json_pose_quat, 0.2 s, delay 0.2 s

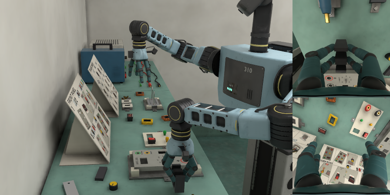R 313 -456 266, 0 0 -100, 0 100 0, 112, tips 19 -66 131, 19 66 131, -19 66 131, -19 -66 131. L 432 89 81, 0 0 -100, 93 -38 0, 23, tips 19 19 130, 19 -20 131, -19 -20 131, -19 19 131. Base. Camera 931 840 635, -43 -85 -31, -89 45 1
{"right": {"position": [0.313, -0.456, 0.266], "rotation": [0.001, 0.000, -1.000, -0.001], "gripper": 0.112, "thumb": [0.019, -0.066, 0.131], "index": [0.019, 0.066, 0.131], "middle": [-0.019, 0.066, 0.131], "ring": [-0.019, -0.066, 0.131]}, "left": {"position": [0.432, 0.089, 0.081], "rotation": [0.000, 0.830, 0.557, 0.002], "gripper": 0.023, "thumb": [0.019, 0.019, 0.130], "index": [0.019, -0.020, 0.131], "middle": [-0.019, -0.020, 0.131], "ring": [-0.019, 0.019, 0.131]}, "base": [0.000, 0.000, 0.000]}

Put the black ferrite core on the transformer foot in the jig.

{"left": {"position": [0.411, 0.056, 0.144], "rotation": [-0.002, 0.780, 0.626, -0.003], "gripper": 0.008, "thumb": [0.019, -0.002, 0.120], "index": [0.019, 0.014, 0.112], "middle": [-0.019, 0.014, 0.112], "ring": [-0.019, -0.014, 0.113]}}
